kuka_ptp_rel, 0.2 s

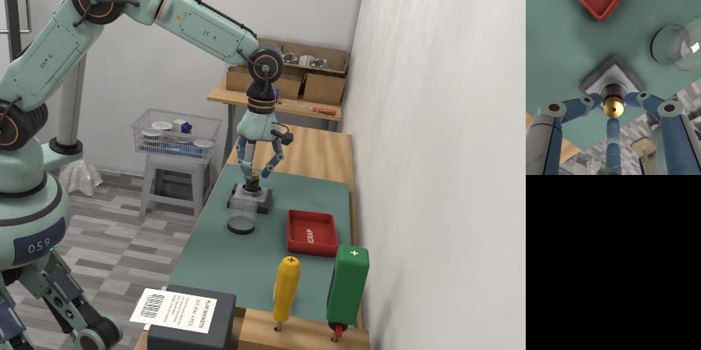R joints -28 21 82 -6 67 167, 468 239 100, 1 0 -100, -74 -67 -1, 35, tips 0 -26 146, 23 13 147, -22 12 146. Torso joints 159. Base. Camera 980 -694 606, -42 80 -43, 85 51 12

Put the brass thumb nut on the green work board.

GRIP(19.7)
SET_thumb({thumb_x 0.0, thumb_y 10.9, thumb_z -0.1})
SET_index({index_x -9.8, index_y -5.8, index_z 0.3})
SET_middle({middle_x 9.9, middle_y -4.9, middle_z -0.1})
